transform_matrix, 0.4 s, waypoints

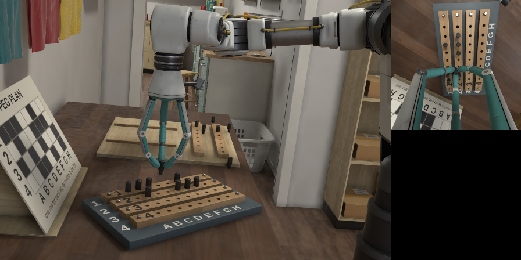R 545 59 102, -1 0 -100, -13 99 0, 8, tips 0 -10 199, 9 5 199, -10 5 199. Base. Camera 471 1026 453, 1 -96 -27, -100 -3 9
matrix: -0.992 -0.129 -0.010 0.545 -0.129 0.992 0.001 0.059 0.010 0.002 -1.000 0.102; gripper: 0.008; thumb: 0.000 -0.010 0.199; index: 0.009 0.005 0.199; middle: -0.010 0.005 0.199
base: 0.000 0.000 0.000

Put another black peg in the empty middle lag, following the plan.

matrix: -0.992 -0.129 -0.002 0.562 -0.129 0.992 0.006 0.138 0.002 0.007 -1.000 0.087; gripper: 0.000; thumb: 0.000 -0.005 0.197; index: 0.000 0.000 0.195; middle: -0.001 0.000 0.196
